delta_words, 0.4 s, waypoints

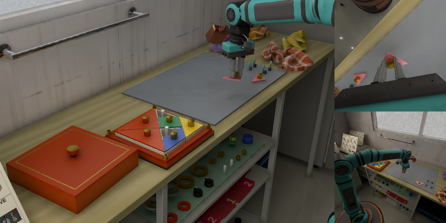R 257 604 1479, 1 100 0, -91 0 -42, 20. Base. Camera 1507, 0 46 89, 100 -1 0

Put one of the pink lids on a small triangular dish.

R left 132 up 5 near 103 cw 32 close 20 B500500500
